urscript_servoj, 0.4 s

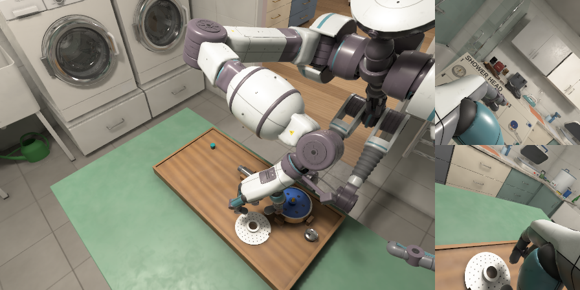R joints 142 22 -103 111 72 -105 129, 708 2 73, 4 -4 -100, 72 -69 5, 24, tips 24 27 133, 25 89 135, 9 54 92. L joints 65 32 14 122 56 -69 75, 758 310 276, 49 -85 -19, -87 -49 -7, 119, tips 21 13 152, 30 -130 154, 6 -130 154. Torso joints 287. Camera 1011 208 701, -46 -52 -71, -72 70 -5
servoj([2.4833, 0.3806, -1.7900, 1.9343, 1.2510, -1.8318, 2.2484]) # right
rq_move(204) # right
set_thumb([0.024, 0.027, 0.133]) # right
set_index([0.025, 0.089, 0.135]) # right
set_middle([0.009, 0.054, 0.092]) # right
servoj([1.1318, 0.5531, 0.2471, 2.1307, 0.9738, -1.2125, 1.3138]) # left
rq_move(0) # left
set_thumb([0.021, 0.013, 0.152]) # left
set_index([0.030, -0.130, 0.154]) # left
set_middle([0.006, -0.130, 0.154]) # left
set_torso([0.287])

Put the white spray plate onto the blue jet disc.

servoj([2.4848, 0.3683, -1.8041, 1.9150, 1.2562, -1.8257, 2.2591]) # right
set_index([0.024, 0.089, 0.135]) # right
set_middle([0.009, 0.054, 0.093]) # right
servoj([1.1313, 0.5530, 0.2473, 2.1297, 0.9743, -1.2117, 1.3129]) # left
